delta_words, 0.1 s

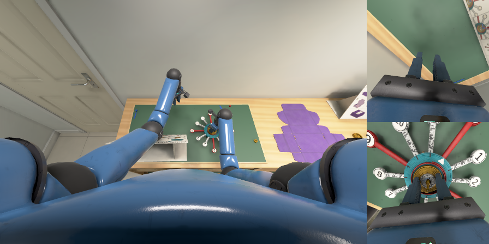R 213 802 372, -7 99 8, 70 0 71, 37. L -50 680 524, 0 100 0, -75 0 -66, 28. Base. Head 0 62. Camera 871, 0 88 47, 100 0 0

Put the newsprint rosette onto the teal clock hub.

R right 0 tipaway 0 open 15 L right 0 B500500500
